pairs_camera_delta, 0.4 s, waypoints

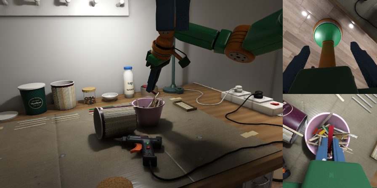R 33 -22 741, -20 74 65, 63 -41 66, 8. L 40 -88 251, 3 96 28, 36 -27 89, 80. Camera 1089, -3 -96 -28

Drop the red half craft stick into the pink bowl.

R: position x=-17 y=+38 z=+26 rotation rx=+2.6 ry=-0.6 rz=+1.2 grip=+16 | L: position x=+1 y=+0 z=+0
